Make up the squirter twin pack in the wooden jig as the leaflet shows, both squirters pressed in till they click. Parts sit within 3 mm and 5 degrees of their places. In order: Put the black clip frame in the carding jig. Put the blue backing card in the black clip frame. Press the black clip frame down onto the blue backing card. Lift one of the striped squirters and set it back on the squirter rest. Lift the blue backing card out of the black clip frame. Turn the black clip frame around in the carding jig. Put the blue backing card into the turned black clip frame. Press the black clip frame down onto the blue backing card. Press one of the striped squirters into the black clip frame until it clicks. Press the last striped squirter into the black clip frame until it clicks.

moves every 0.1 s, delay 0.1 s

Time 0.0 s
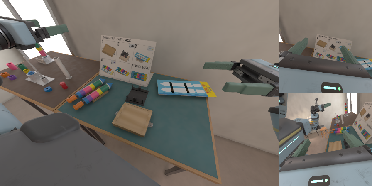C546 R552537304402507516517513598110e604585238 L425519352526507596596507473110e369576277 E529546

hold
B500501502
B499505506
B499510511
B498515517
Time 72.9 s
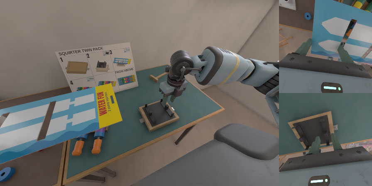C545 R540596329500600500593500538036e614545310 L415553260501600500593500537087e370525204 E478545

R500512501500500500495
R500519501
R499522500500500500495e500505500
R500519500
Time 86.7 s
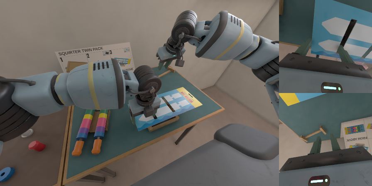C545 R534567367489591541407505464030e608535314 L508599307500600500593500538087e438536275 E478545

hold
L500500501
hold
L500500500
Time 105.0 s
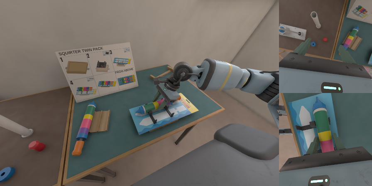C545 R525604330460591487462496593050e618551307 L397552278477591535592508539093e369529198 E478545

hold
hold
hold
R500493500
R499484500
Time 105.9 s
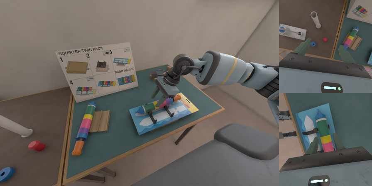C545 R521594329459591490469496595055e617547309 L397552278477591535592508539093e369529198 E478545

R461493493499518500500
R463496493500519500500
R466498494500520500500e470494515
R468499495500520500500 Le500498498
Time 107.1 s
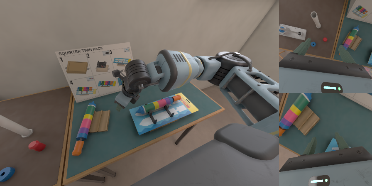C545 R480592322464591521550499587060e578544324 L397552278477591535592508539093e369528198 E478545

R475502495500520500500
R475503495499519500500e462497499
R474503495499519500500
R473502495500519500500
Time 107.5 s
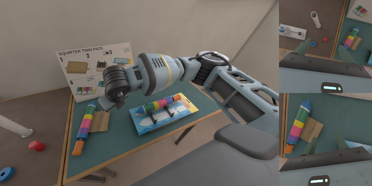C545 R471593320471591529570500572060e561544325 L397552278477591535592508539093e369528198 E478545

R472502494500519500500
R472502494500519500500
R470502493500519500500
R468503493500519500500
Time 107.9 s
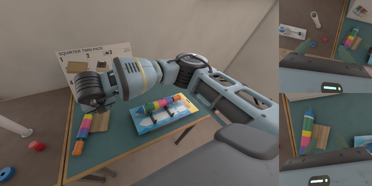C545 R457594318482592536589500546060e543544321 L397552278477591535592508539093e369528198 E478545

R466503492500519500500
R464503492500518500500
R465504492500516500500
R469507493501513500500
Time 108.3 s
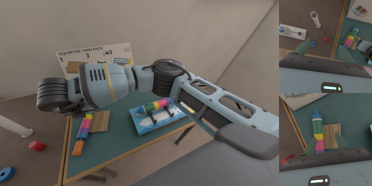C545 R442595314493592539598500520060e524545313 L397552278477591535592508539093e369528198 E478545

R481510495501508501500
R493511498
R499508501
hold
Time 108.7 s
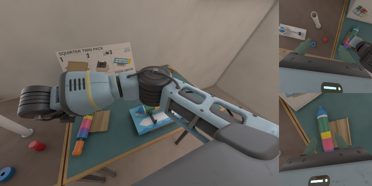C545 R436599313496592540600500510060e513547305 L397552278477591535592508539093e369528198 E478545

R500501500500500500500
hold
hold
hold
R500500500500500502500
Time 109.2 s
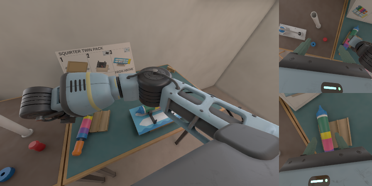C545 R436600313496592540600500510060e513548305 L397552278477591535592508539093e369528198 E478545

R499502499499500505490
R499507499499500507500
R499512499499500508500
R500518499499500506500
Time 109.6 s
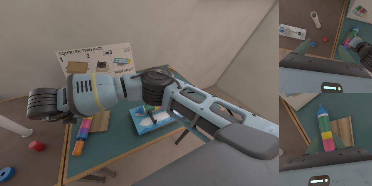C545 R435602312489591539599508509050e516549307 L397552278478591535592508539093e369528198 E478545

R500521500
R500520499500500500500
R500515500
R500508500
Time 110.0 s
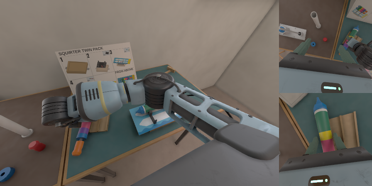C545 R435610312486591538599511509050e518554308 L397552278478591535592508539093e369528198 E478545

hold
hold
R500500500500500500460
R500500500500500500460
R500500500500500500460
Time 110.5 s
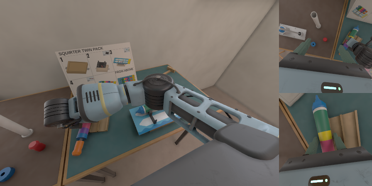C545 R435611312486591538599511509045e518555308 L397552278477591535592508539093e369528198 E478545

R500500500500500500490
R500500500500500500490
R500500500500500500490
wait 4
R501492500
R504484500500499500500
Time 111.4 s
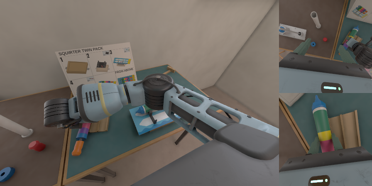C545 R435611312486591538599511509039e518555308 L397552278477591535592508539093e369528198 E478545

R516478501501494500500
R530477502501488499500
R538478503501484499500e542485525
R539482502500482499500e545486523
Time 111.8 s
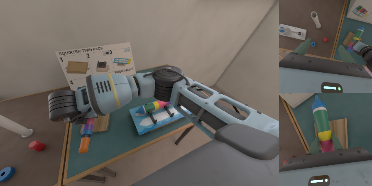C545 R444602313482591538597511521039e525551313 L397552278478591535592508539093e369528198 E478545

R536486501500481499500e544489519
R533488500500482499500
R531489500501482499500
R530491500501482499500
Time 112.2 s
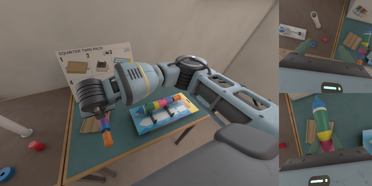C545 R459595313473590533588510547039e544546321 L397552278478591535592508539093e369528198 E478545

R529492500501482499500
R527492499501482499500
R526492499501481499500
R526493499500482499500
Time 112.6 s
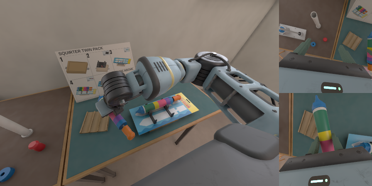C545 R471592313466590526572507569039e560544324 L397552278478591535592508539093e369528198 E478545

R525494500500482499500e535495499
R525494500501482499500e536494498
R525494500501482499500
R525496499500482499500
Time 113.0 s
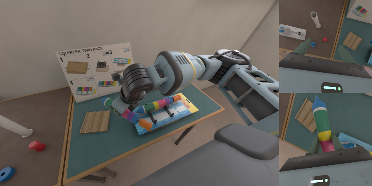C545 R482589313461590517551505586039e576542324 L397552278478591535592508539093e369528198 E478545

R526495500501482500500
R527496500501482500500
R527497501501482499500
R528498501501481499500
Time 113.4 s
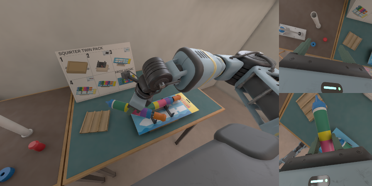C545 R493587313458590508526504596039e591543321 L397552278478591535592508539093e369528198 E478545

R529498501501481499500
R531499501501482499500e530499486
R533500502501482499500e531498484
R535500503500482499500
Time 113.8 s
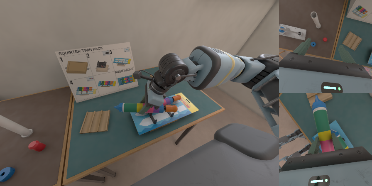C545 R506587313458591498499502600039e604543316 L397552278478591535592508539093e369528198 E478545

R538503504500482499500
R540505505501482499500
R540509505501483499500
R536514504501486499500
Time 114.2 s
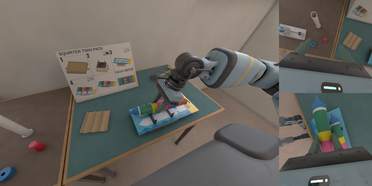C545 R523589315461591488473501596039e618544308 L397552278478591535592508539093e369528198 E478545

R523515503501491500500
R509512501
R502508500
R500503500
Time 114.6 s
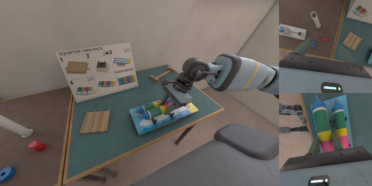C545 R531595316463592485462500593039e625546302 L397552278478591535592508539093e369528198 E478545

hold
hold
hold
R500502501498500499500
R501506501496500498500
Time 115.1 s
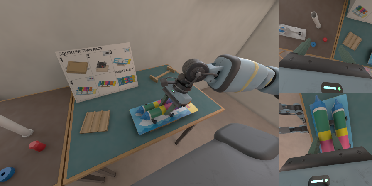C545 R531595316463592485463500593039e625547302 L397552278477591535592508539093e369528198 E478545

R502512500
R501516500
R500517500
R500516500
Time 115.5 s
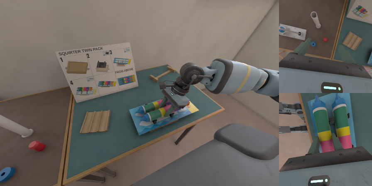C545 R531601317464592482463504593039e624548302 L397552278477591535592508539093e369528198 E478545

R500513500e498502501
R500511500e499499501
R501512500
R501516500
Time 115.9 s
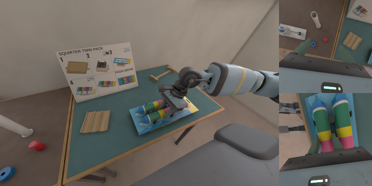C545 R531604317464592482463504593039e624549303 L397552278478591535592508539093e369528198 E478545

R502520500
R502523500
hold
R502523500
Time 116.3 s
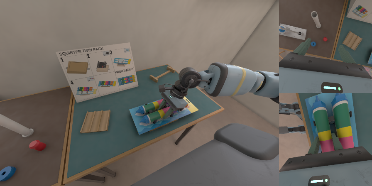C545 R531605318462591482462503593040e624549303 L397552278478591535592507539093e369528199 E478545

hold
hold
R501513500500500498500
R500504500500500500500
R500502500
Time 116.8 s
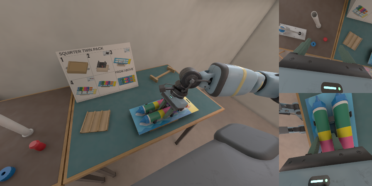C545 R531604317462591482462503593039e624549302 L397552278478591535592508539093e369528198 E478545

hold
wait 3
R500499500
R500497500
hold
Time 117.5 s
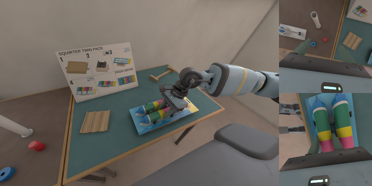C545 R531604317462591482462503593039e624549302 L397552278477591535592508539093e369528198 E478545

hold
hold
hold
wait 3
R500501500
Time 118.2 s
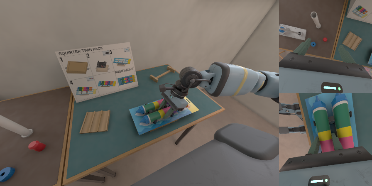C545 R531604317462591482462503593039e624549302 L397552278477591535592508539093e369528198 E478545

R500502500500500500510
R500502500500500500507
hold
hold
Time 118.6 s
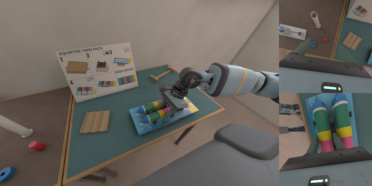C545 R531604317462591482462503593046e624549302 L397552278477591535592508539093e369528198 E478545

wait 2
R500493500
R500485500
R497477501502500500500
R493472502504501499517
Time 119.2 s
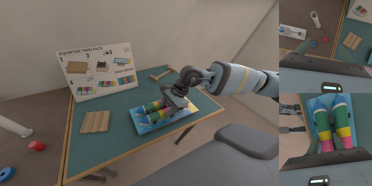C545 R531601317462591482462503593046e625548302 L397552278477591535592508539093e369528198 E478545

R484468504509502497500
R477468506513502496528
R475470508516503496500e474484520
R477472508517503496500e474481518
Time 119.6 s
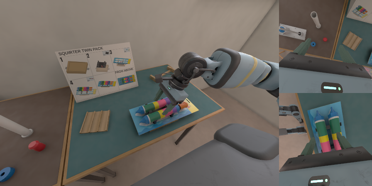C545 R525588318465594494464493593078e619544307 L397552278477591535592508539093e369528198 E478545

R478472508517503496500e470481518
R478472507516503496500e469480517
R478473506515503496500e467479515
R479472507513502497500
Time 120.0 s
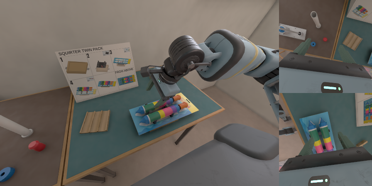C545 R515576321471594519468472590080e607536314 L397552278477591535592508539093e369528198 E478545

R484480505509502497500
R490487503506501498500
R495494501
hold
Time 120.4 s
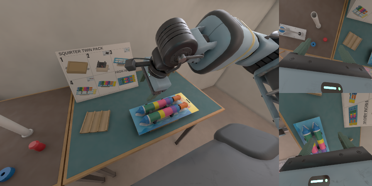C545 R508567323476591533469460586080e596529318 L397552278477591535592508539093e369528198 E478545

R500500500
hold
hold
hold
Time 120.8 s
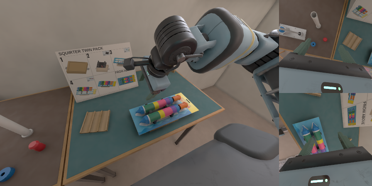C545 R508567323476591534469460586080e596529318 L397552278477591535592508539093e369528198 E478545

hold
hold
hold
hold
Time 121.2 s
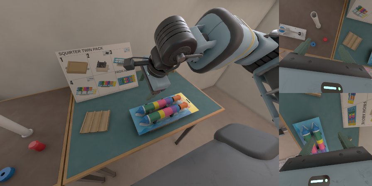C545 R508567323476591533469460586080e596529318 L397552278477591535592508539093e369528198 E478545

done
